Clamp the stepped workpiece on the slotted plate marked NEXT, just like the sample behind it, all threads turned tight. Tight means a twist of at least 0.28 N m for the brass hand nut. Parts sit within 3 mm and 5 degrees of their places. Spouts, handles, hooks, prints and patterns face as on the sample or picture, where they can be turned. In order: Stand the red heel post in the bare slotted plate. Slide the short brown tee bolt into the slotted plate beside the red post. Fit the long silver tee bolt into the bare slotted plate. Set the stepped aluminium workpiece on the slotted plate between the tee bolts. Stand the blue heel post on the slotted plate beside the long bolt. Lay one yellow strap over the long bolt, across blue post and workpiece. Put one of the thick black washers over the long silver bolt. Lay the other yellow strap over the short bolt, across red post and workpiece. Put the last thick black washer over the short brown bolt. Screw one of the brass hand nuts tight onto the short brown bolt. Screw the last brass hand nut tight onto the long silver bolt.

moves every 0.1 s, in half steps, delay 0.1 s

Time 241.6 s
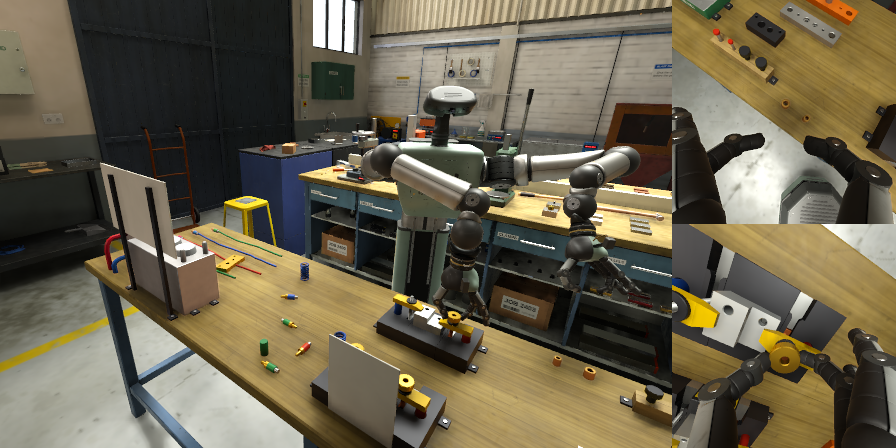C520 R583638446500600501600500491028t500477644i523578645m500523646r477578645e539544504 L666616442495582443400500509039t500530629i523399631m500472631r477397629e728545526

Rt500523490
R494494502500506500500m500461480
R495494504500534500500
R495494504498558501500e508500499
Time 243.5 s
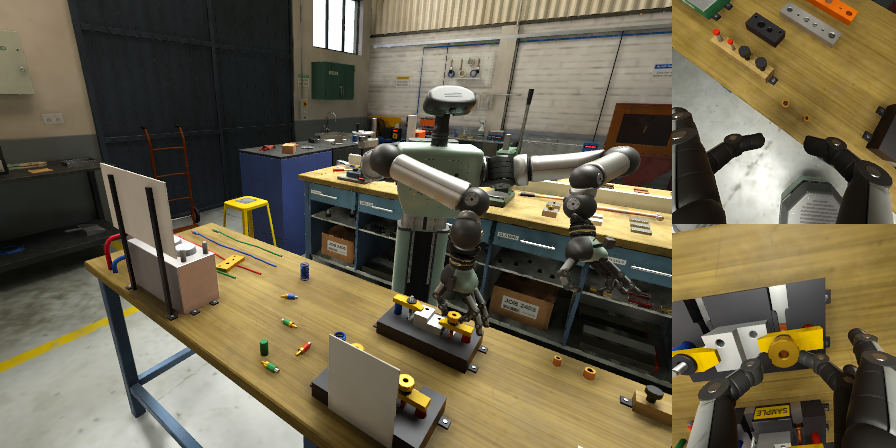C520 R582637446500600500576500435028t500477644i523578645m500522646r477578645e538544504 L666616442495582443400500509039t500530629i523399631m500472631r477397629e728545526

Rt500499500m500500499
Rm500499499
Rt500497500m500501500
Rt500494500i500508496m500503500r500508496
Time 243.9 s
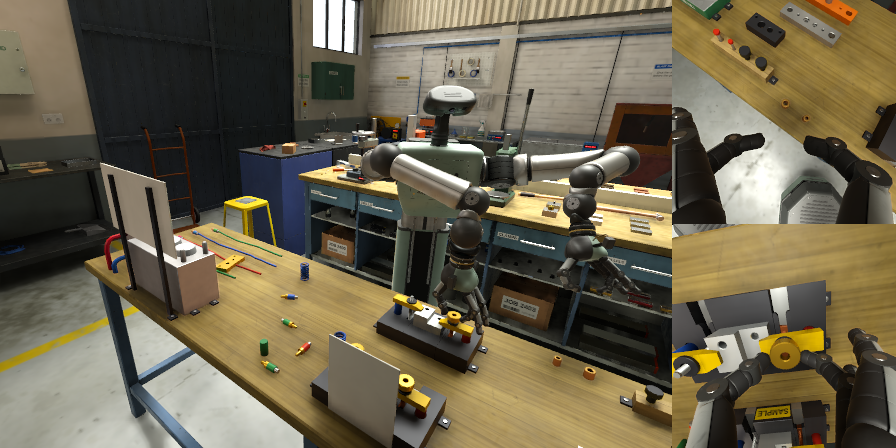C520 R582637446500600500576500435033t500475644i523578645m500526647r477578645e539544504 L666616442495582443400500509039t500530629i523399631m500472631r477397629e728545526

Rt500494500i500515491m500504500r500514493
Rt500496501i500516490r500514492
Ri500515490m500501500r500513491
R500500504i500511492r500511491
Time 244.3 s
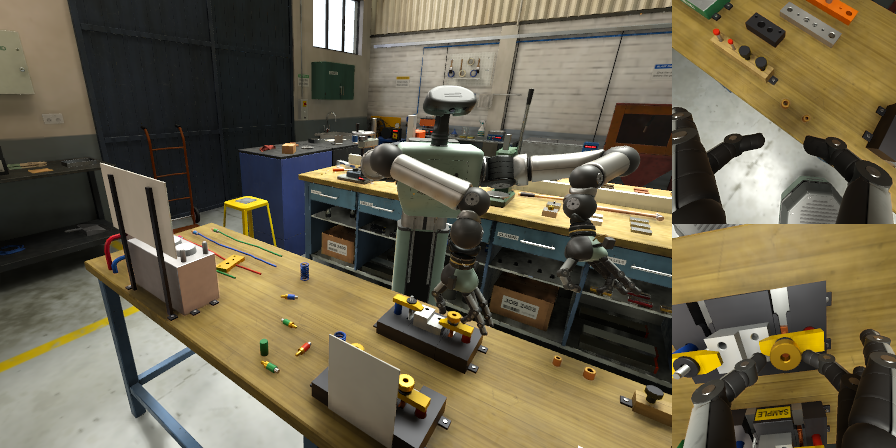C520 R582637446500600501576500435041t500470644i523590638m500529647r477590639e539544504 L666616442495582443400500509039t500530629i523399631m500472631r477397629e728545526

R502500504r500509493
R502502506i500504497
R502502506r500503498
hold
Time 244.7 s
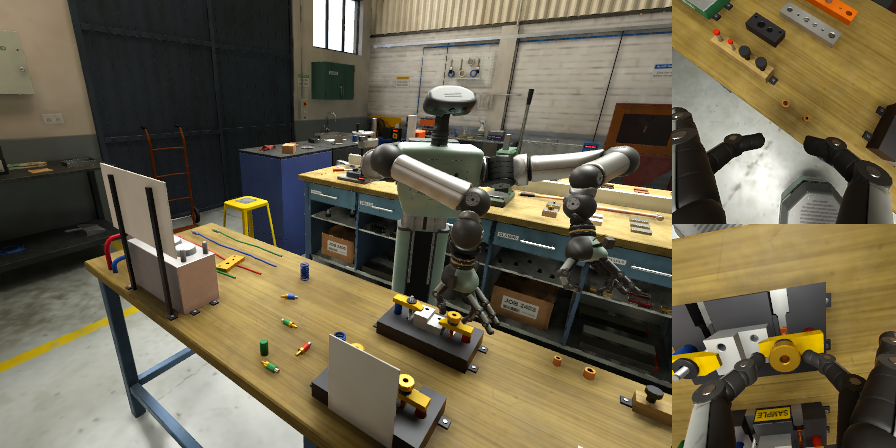C520 R583638447500600501576500435042t500469645i523601630m500529647r477602630e539544503 L666616442495582443400500509039t500530629i523399631m500472631r477397629e728545526

R499498503
Rt500502500m500498500
Rt500506500m500495500
Rt500509500m500492500
Rt500506500m500495500
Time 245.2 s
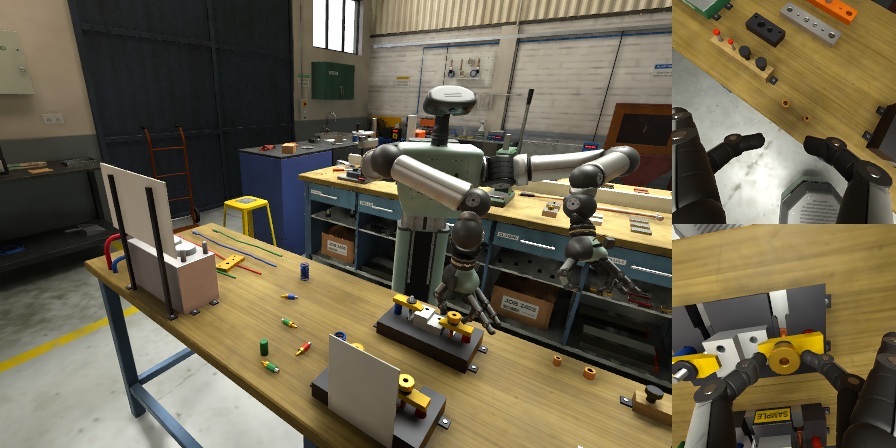C520 R583638447500600501576500435037t500472645i523603629m500526647r477603629e539544503 L666616442495582443400500509039t500530629i523399631m500472631r477397629e728545526

Rt500506500m500499500
Rt500507498i500499501m500489497
Rt500520492i500497503m500470487r500497503
Rt500530485i500494505m500455474r500494505
Rt500531484i500493506m500455473r500492506
Ri500494505m500455474r500494505
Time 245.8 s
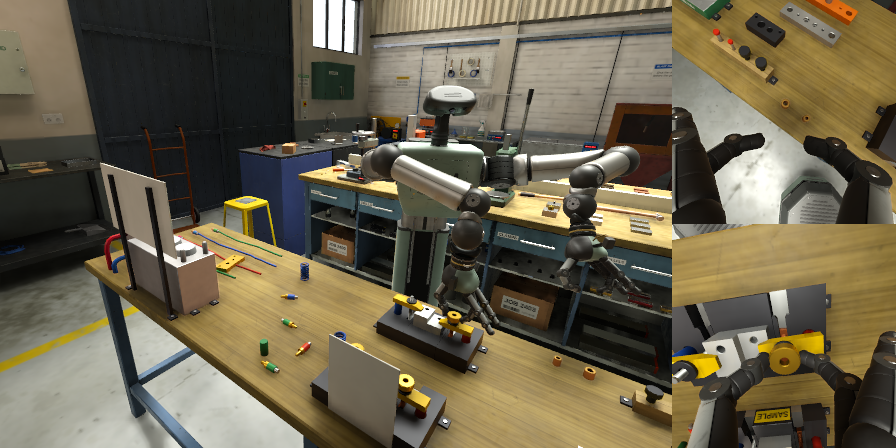C520 R583638447500600501576500435028t500477645i523600632m500523646r477600632e539544503 L666616442495582443400500509039t500530629i523399631m500472631r477397629e728545526

Rt500530485i500494505r500494505
Ri500494505m500454473r500493505
Rt500530485r500495504
R499496503500502500500
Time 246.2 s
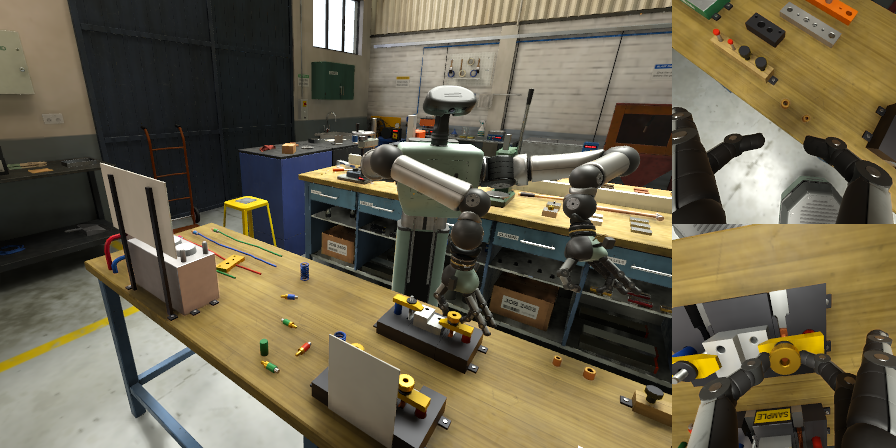C520 R583638447500600501576500435028t500478644i523592638m500523646r477592638e539544503 L666616442495582443400500509039t500530629i523399631m500472631r477397629e728545526

R499496503500512500500i500499501r500497502
R499496503500524500500
R499496503500528500500
R499496503500528500500e511500500
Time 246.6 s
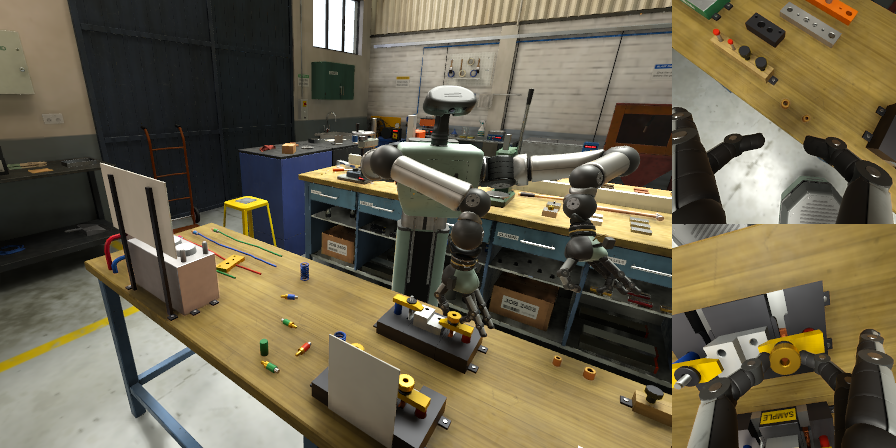C520 R583638447500600501569500428027t500478644i523589640m500523646r477588641e539545503 L666616442495582443400500509039t500530629i523399631m500472631r477397629e728545526

R499498503500518500500
hold
hold
R499498503500498500500
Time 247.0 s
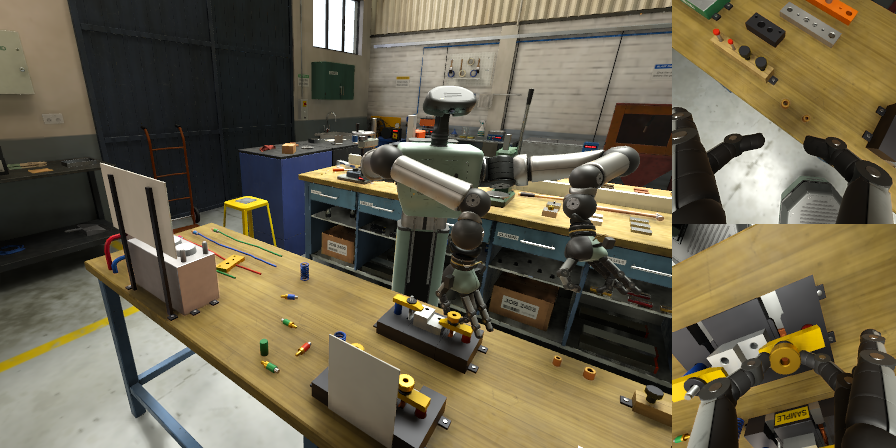C520 R583638447500600501560500420028t500477644i523589640m500523646r477587641e539545503 L666616442495582443400500509039t500530629i523399631m500472631r477397629e728545526

R499498503500492500500
R499498503500490500500
R499498503500490500500
hold
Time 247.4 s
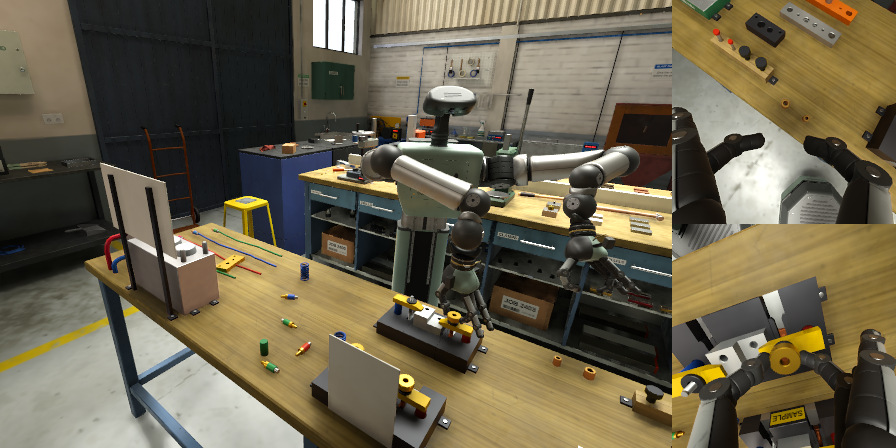C520 R583638447500600501564500424027t500477644i523589640m500523646r477587641e539545503 L666616442495582443400500509039t500530629i523399631m500472631r477397629e728545526

hold
R499498503500494500500
R499498503498488501500
R499498503498488501500
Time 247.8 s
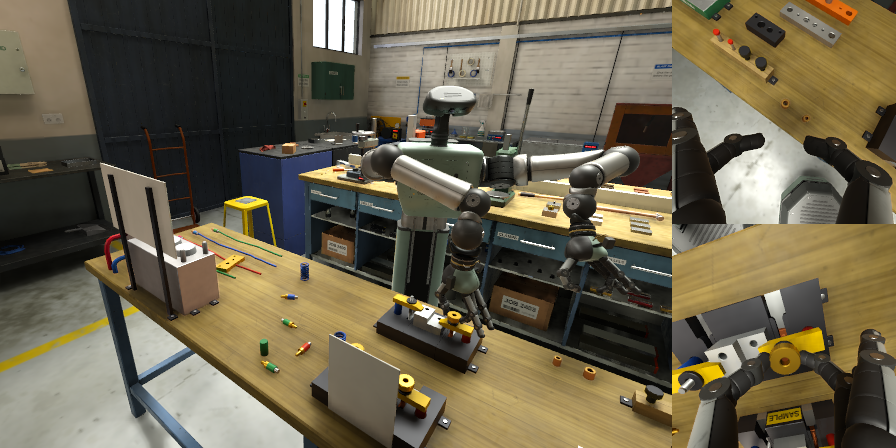C520 R583638447500600501568500426027t500477644i523589640m500523646r477587641e539544503 L666616442495582443400500509039t500530629i523399631m500472631r477397629e728545526

R499498503500488500500m500455474
hold
hold
R499496503500460500500
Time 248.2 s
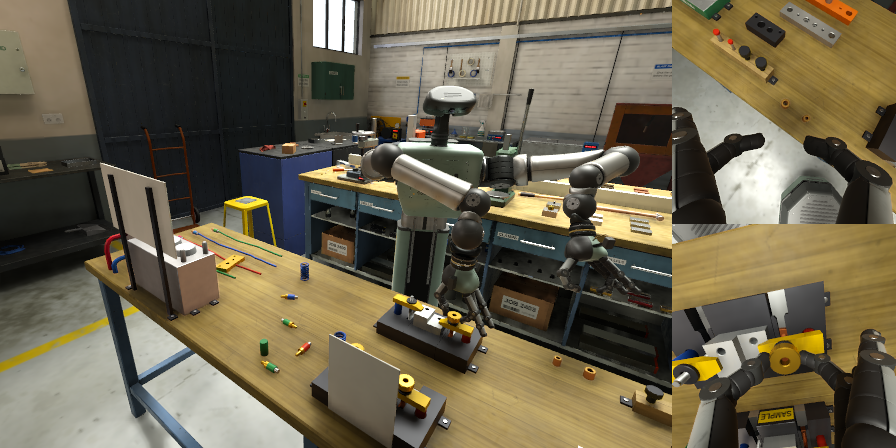C520 R583638447500600500573500432027t500477644i523589640m500523646r477587641e539544504 L666616442495582443400500509039t500530629i523399631m500472631r477397629e728545526

R499496503500422500500e515482505
R501498502500408500500
R499496503500412500500
R494496502500430500500
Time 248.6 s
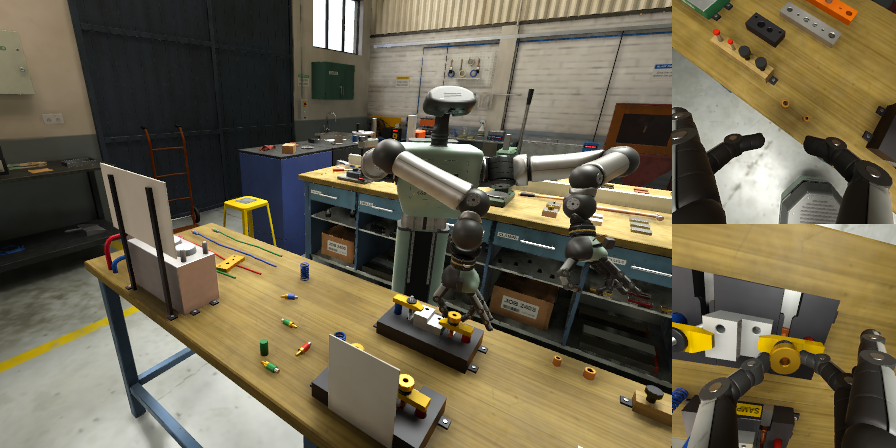C520 R583638447500600501596500472027t500477644i523589640m500523646r477587641e541540505 L666616442495582443400500509039t500530629i523399631m500472631r477397629e728545526

R490496502500454500500e507484506
R490494502498470501500
R493492503498484501500
R493492503500506500500
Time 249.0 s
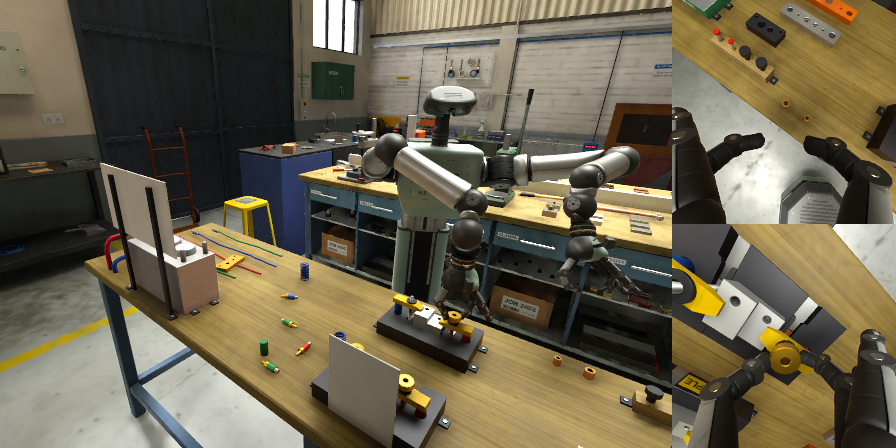C520 R583638447500600501599500512028t500478644i523589640m500523646r477587641e542537506 L666616442495582443400500508039t500530629i523399631m500472631r477397629e728545526

R493492503500530500500
R494492502498558501500
R493492503498578501500
R493492503501584502500
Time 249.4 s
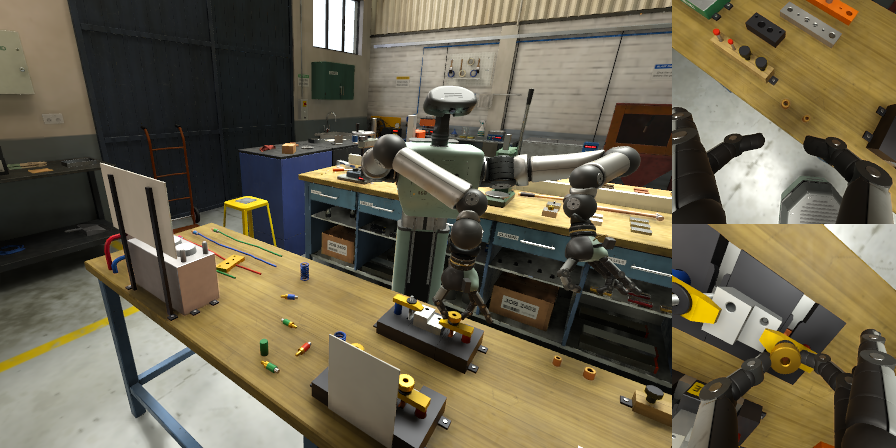C520 R583638447501600501600499493028t500478644i523589640m500523646r477587641e540538505 L666616442495582443400500509039t500530629i523399631m500472631r477397629e728545526

R492492501501580502500
R492492501500552500500
hold
Rt500529486m500455474
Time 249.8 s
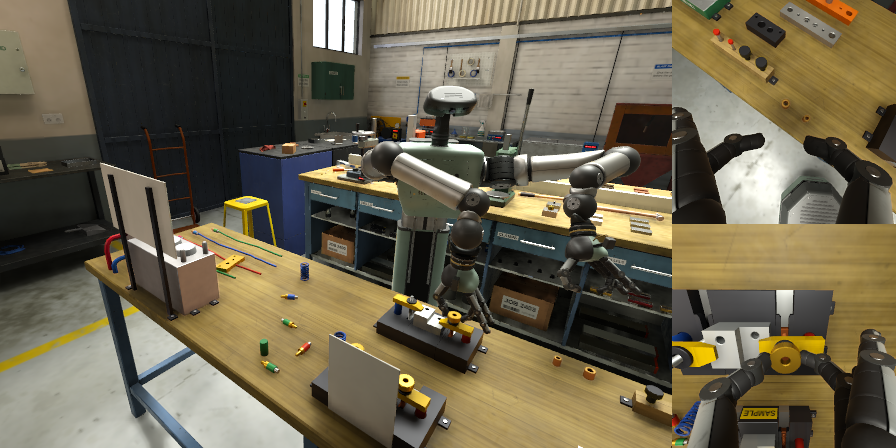C520 R583638447501600501584500445028t500478644i523589640m500523646r477587641e539543504 L666616442495582443400500509039t500530629i523399631m500472631r477397629e728545526

hold
R490492502499506503500
R490492502499518503500
R490492502501528502500e506504500
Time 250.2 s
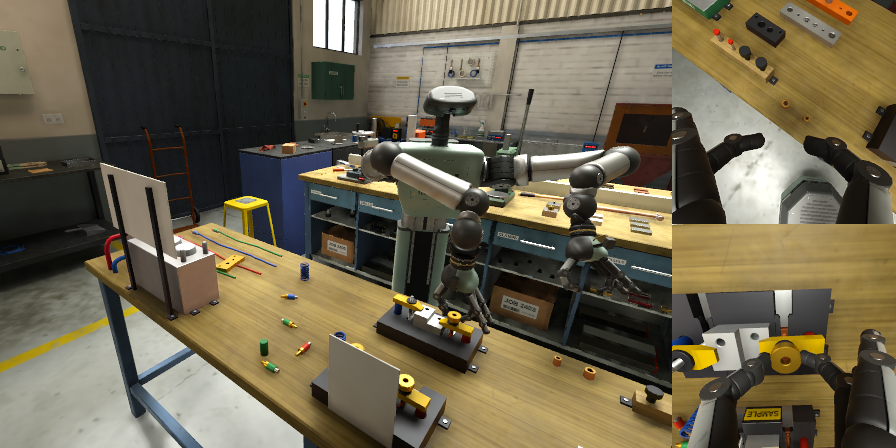C520 R583638447500600500582500442028t500478644i523589640m500524646r477587641e538543504 L666616442495582443400500509039t500530629i523399631m500472631r477397629e728545526

R490492502500534500500e506500500
R490492502500534500500e504504498
R490492502498522501500
hold
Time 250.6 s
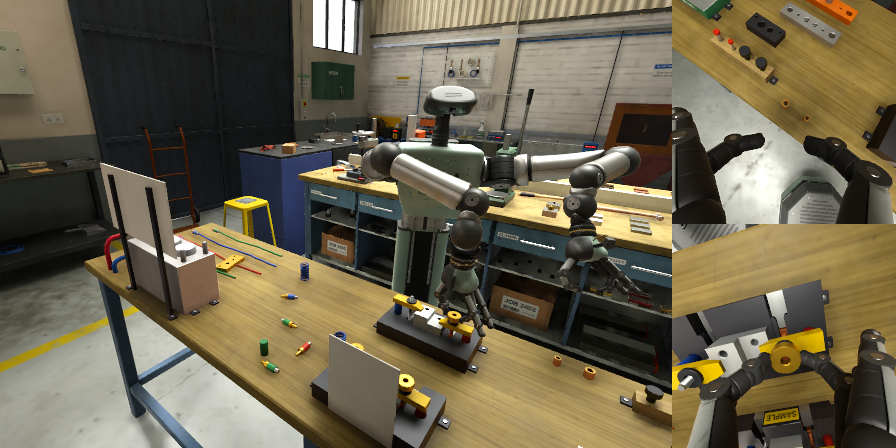C520 R583638447501600501568500427028t500478644i523589640m500524646r477587641e538543504 L666616442495582443400500509039t500530629i523399631m500472631r477397629e728545526

hold
R494494502501498502500
R499496503501492502500
hold
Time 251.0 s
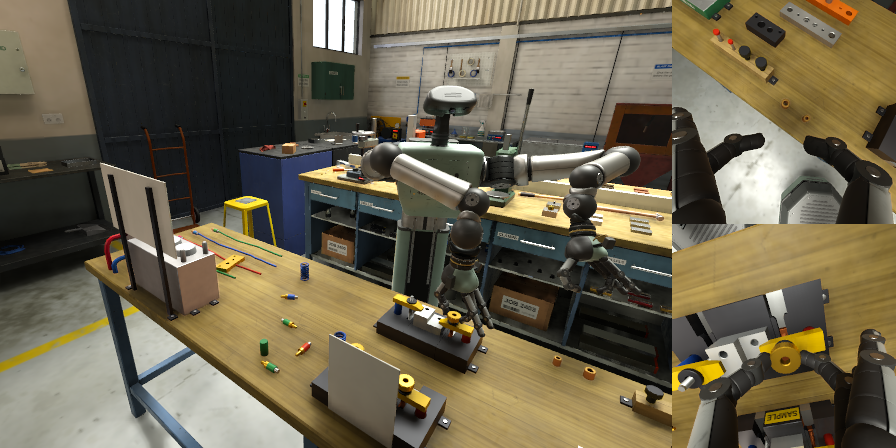C520 R583638447500600501569500428028t500478644i523589640m500523646r477587641e538543504 L666616442495582443400500509039t500530629i523399631m500472631r477397629e728545526

R497496503500500500500
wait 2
Rt500515494m500474490
Rt500501500m500499500
Rt500499500m500501500
hold
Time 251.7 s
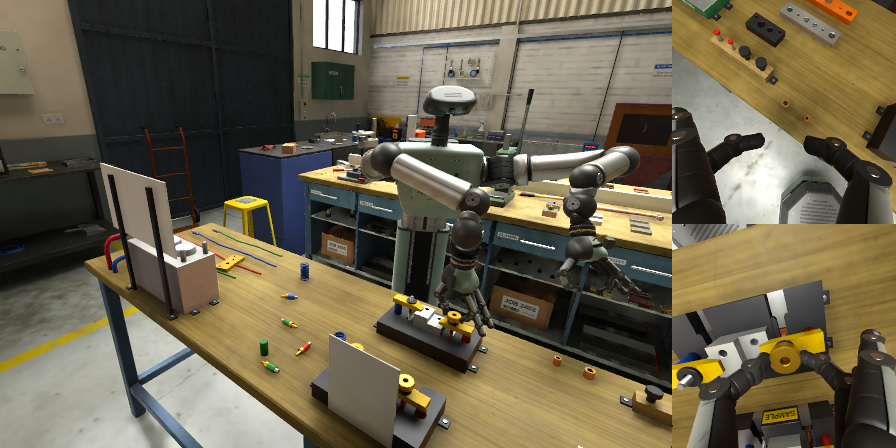C520 R583638447500600501570500429029t500477644i523589640m500524647r477587641e539543504 L666616442495582443400500509039t500530629i523399631m500472631r477397629e728545526

Rt500500499
Rt500499500m500500499
Rt500495500i500501499m500503500r500501499
Rt500490500i500507495m500508500r500508494
Ri500510492r500509494
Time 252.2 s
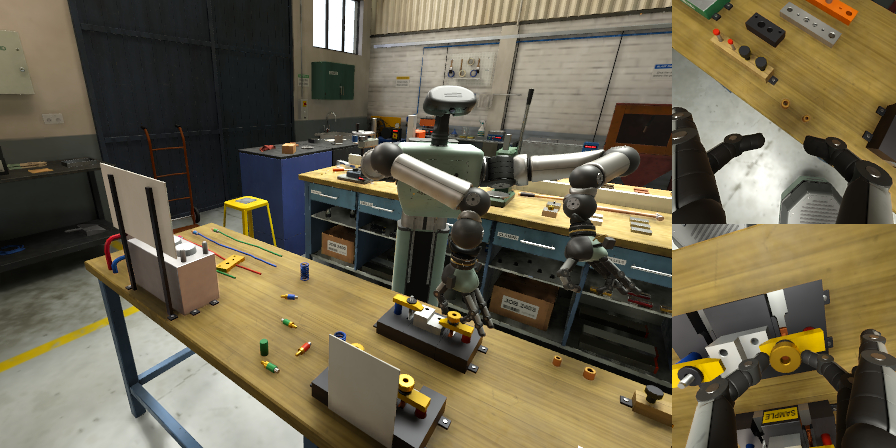C520 R583637447500600501570500429036t500473645i523589640m500528647r477587641e539543504 L666616442495582443400500509039t500530629i523399631m500472631r477397629e728545526

Rt500494500m500504500r500511492
Rr500509493
hold
Rr500504497
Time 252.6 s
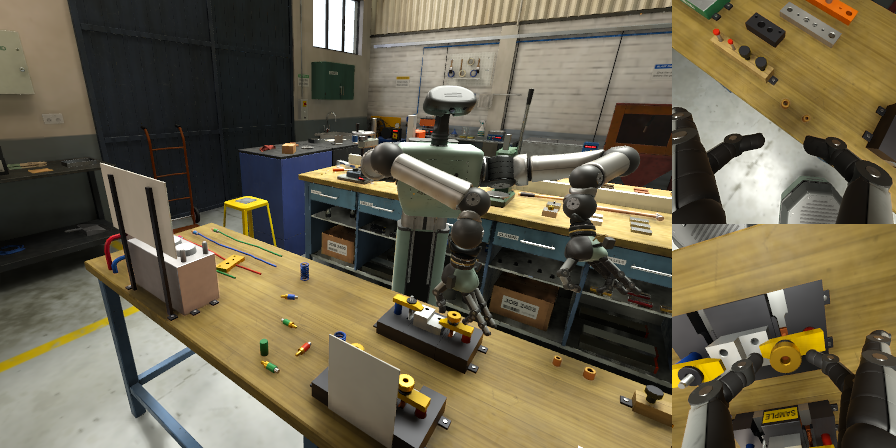C520 R583637447500600501570501429049t500466645i523595636m500533647r477600632e539543504 L666616442495582443400500509039t500530629i523399631m500472631r477397629e728545526

hold
R499498503500484500500
R499496503500458500500r500502498
R499494503500440500500
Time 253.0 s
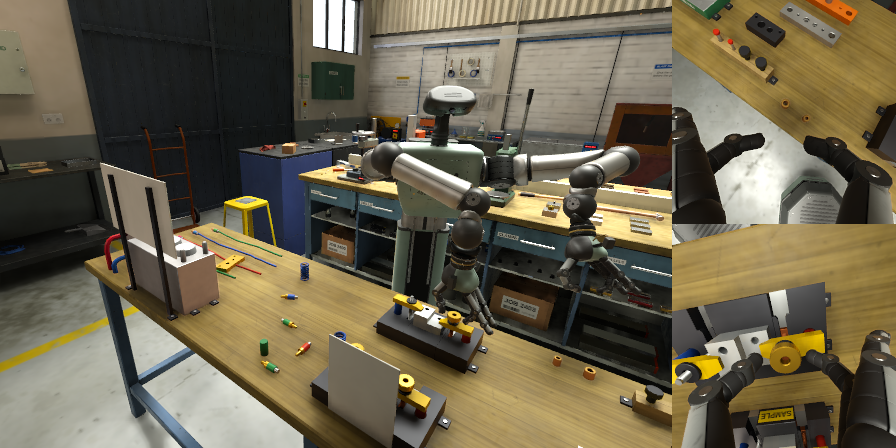C520 R583637447500600501576501436049t500466645i523594636m500533647r477601631e539543504 L666616442495582443400500509039t500530629i523399631m500472631r477397629e728545526

R497494503500436500500
R499494503498436501500
R499494503500434500500
R499494503500434500500e514480507
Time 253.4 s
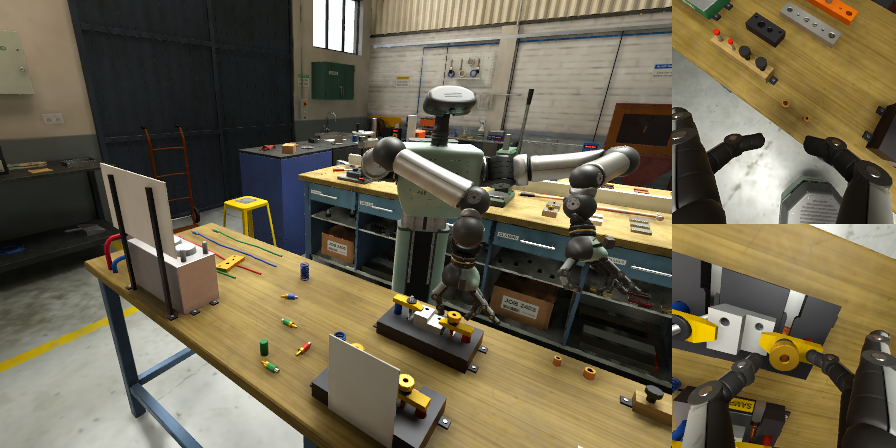C520 R583636447500600500598501479049t500466645i523594636m500533647r477601631e540539505 L666616442495582443400500509039t500530629i523399631m500472631r477397629e728545526

R499492503499436498500
R497494503500436500500
R497494503500436500500e510496503
R499494503500436500500
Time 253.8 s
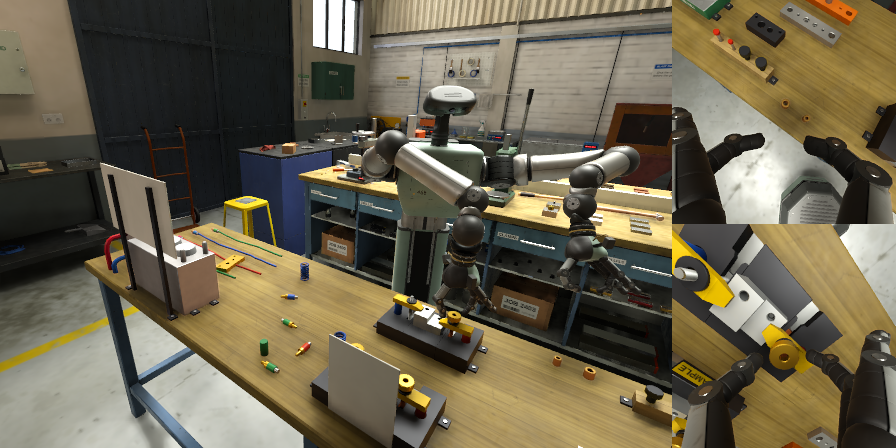C520 R583636447500600501596500529049t500466645i523594636m500533647r477601631e542535506 L666616442495582443400500509039t500530629i523399631m500472631r477397629e728545526

R499494503500436500500e504504498
R499494503500436500500
R497496503500436500500e504504498
R497494503498434501500
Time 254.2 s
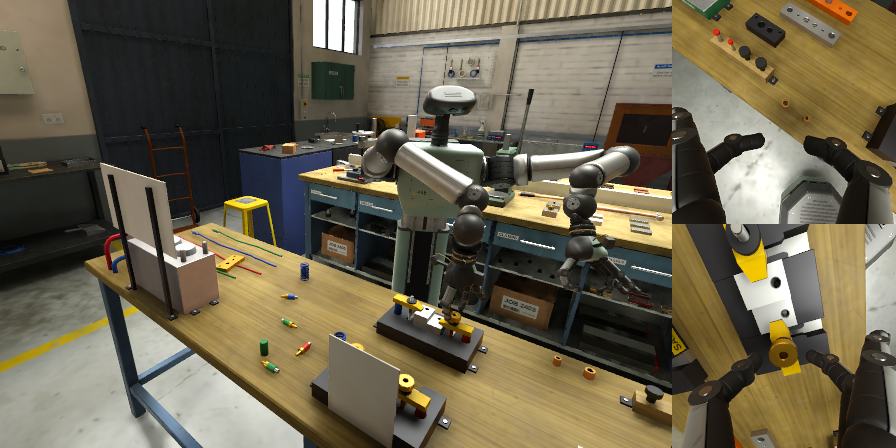C520 R583635447500600501571499571049t500466645i523594636m500533647r477601631e543534507 L666616442495582443400500509039t500530629i523399631m500472631r477397629e728545526

R496494502500434500500e502506499
R499494503500436500500
R499496503500436500500e504506498
R499492503500436500500
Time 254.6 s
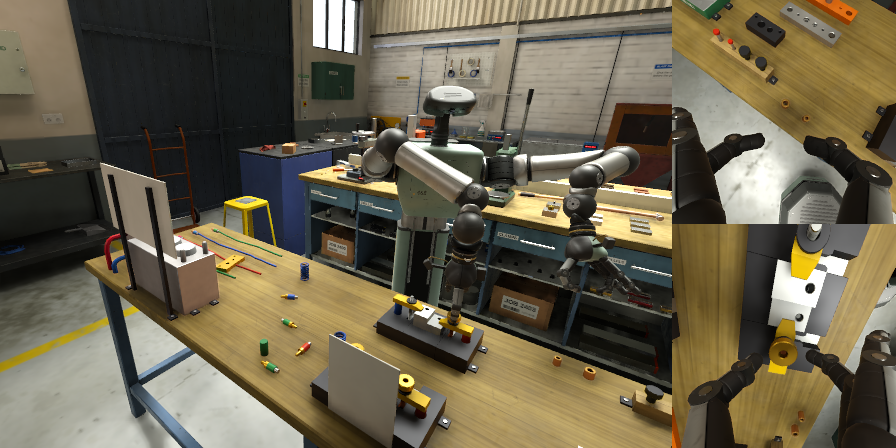C520 R583634447500600501528499596049t500466645i523594636m500533647r477601631e542534507 L666616442495582443400500509039t500530629i523399631m500472631r477397629e728545526

R497494503500436500500e504500500
R499494503500434500500
R497496503500436500500e504504498
R499494503500436500500
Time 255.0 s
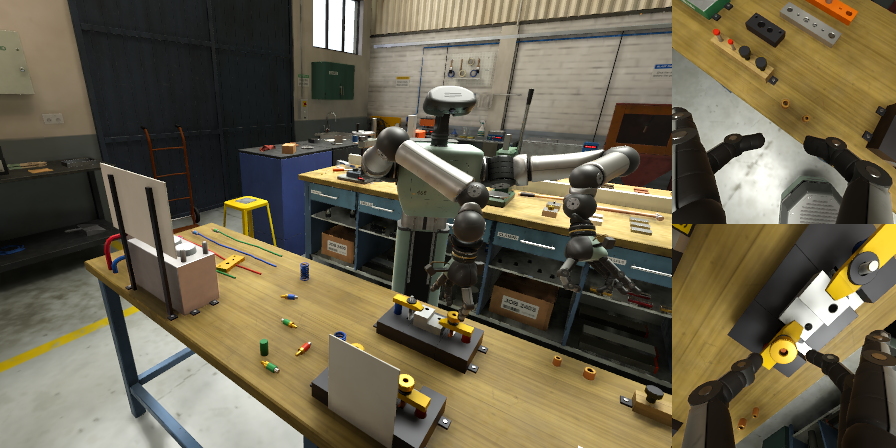C520 R583633447500600501478499598049t500466645i523594636m500533647r477601631e543532507 L666616442495582443400500509039t500530629i523399631m500472631r477397629e728545526

R499494503500436500500e502504499
R500494504500434500500
R497494503500434500500e502504499
R497486503498450501500
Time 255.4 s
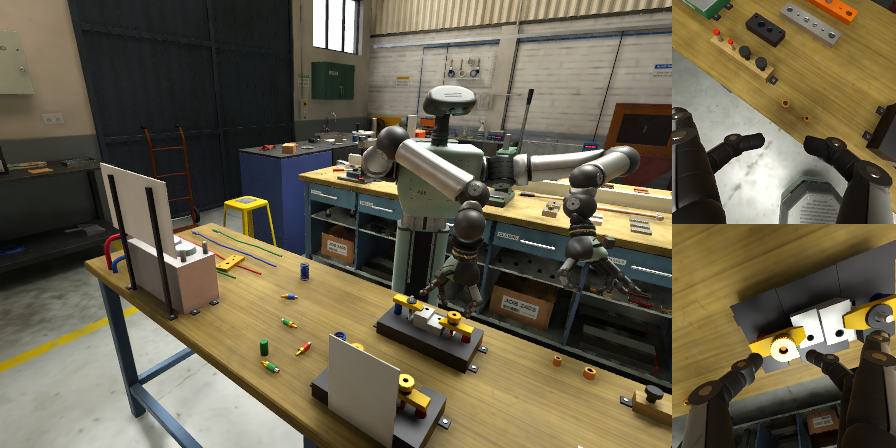C520 R583632447500600501434499575049t500466645i523594636m500533647r477601631e543532507 L666616442495582443400500509039t500530629i523399631m500472631r477397629e728545526

R495470504
R480456510498496501500
R454450519495502504500
R425462524490506506500
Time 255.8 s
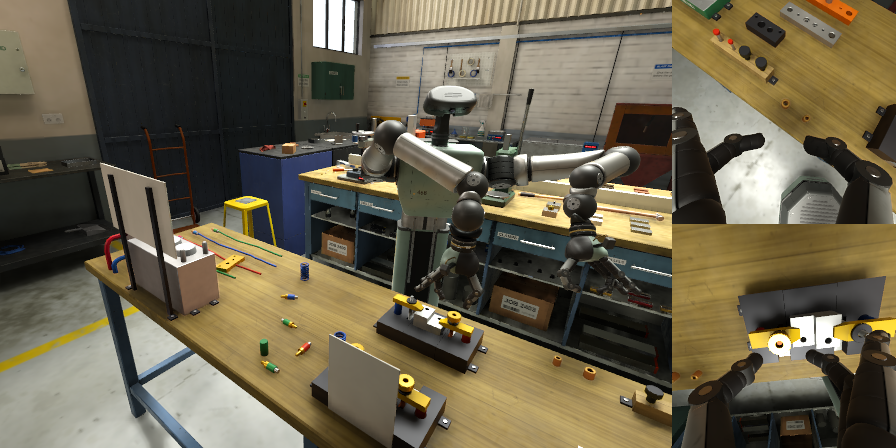C520 R580625448499600499423500564049t500466645i523594636m500533647r477601631e541528509 L666616442495582443400500509039t500530629i523399631m500472631r477397629e728545526

R407486531489508509500
R400504534489508509500
R398510535489508509500e415502519
R397510533487508512500e416508521
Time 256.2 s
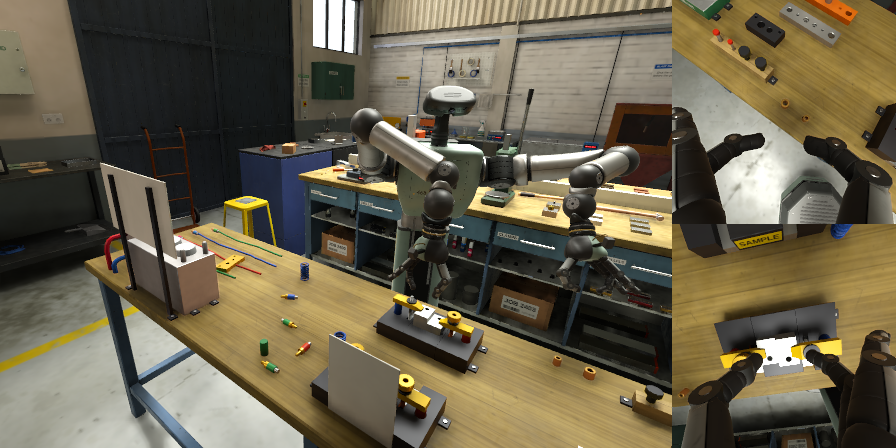C520 R560623455492599490427501568049t500466645i523594636m500533647r477601631e524521515 L666616442495582443400500509039t500530629i523399631m500472631r477397629e728545526

R398512535487508512500e417512523
R400510534487508512500e418516527
R400510534487508512500e427512532
R398510535487508512500e433506538
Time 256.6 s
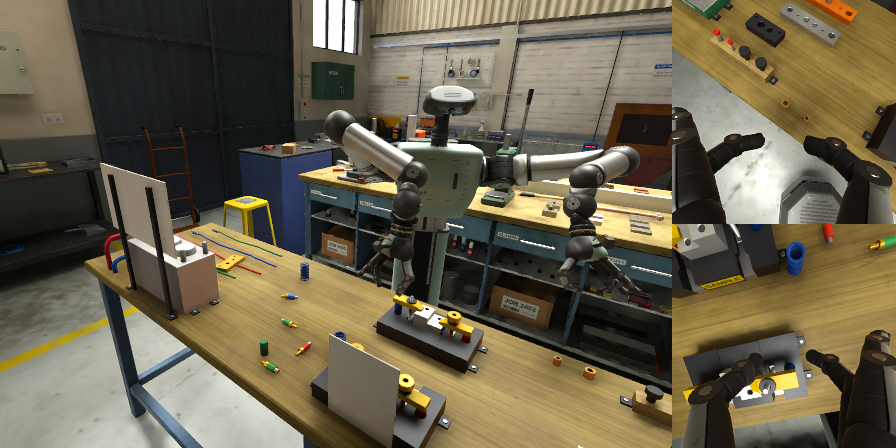C520 R538625462483597481431502572049t500466645i523594636m500533647r477601631e504523521 L666616442495582443400500509039t500530629i523399631m500472631r477397629e728545526

R398508535489508509500e438504543
R396510536489508509500e428518547
R398510535487508512500e427536543
R398510535489508511500e432530549
